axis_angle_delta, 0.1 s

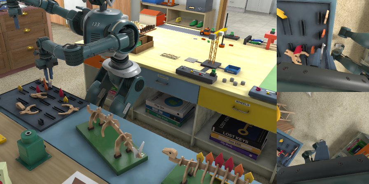R 365 -480 280, -1 1 -100, -48 -88 0, 0. L 373 -71 73, 0 -1 -100, -100 -3 0, 15. Base. Camera 903 1273 745, -59 -64 -49, -75 66 3

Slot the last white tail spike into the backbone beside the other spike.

right position: 0.0 0.0 0.0; gripper: 0.1
left position: 0.0 0.0 -1.1
base: 0.0 0.0 0.0
